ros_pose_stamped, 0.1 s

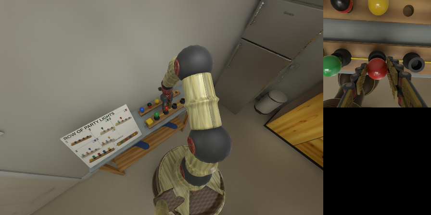R 522 -123 106, 0 0 -100, 27 -96 0, 42. Camera 42 158 923, 50 -25 -83, -44 -90 0
pose: {position: {x: 0.5223, y: -0.1230, z: 0.1057}, orientation: {x: -0.991, y: -0.136, z: -0.001, w: 0.000}}
gripper: {position: 0.0424}

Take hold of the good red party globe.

pose: {position: {x: 0.5220, y: -0.1234, z: 0.1057}, orientation: {x: -0.998, y: -0.056, z: -0.001, w: 0.000}}
gripper: {position: 0.0555}
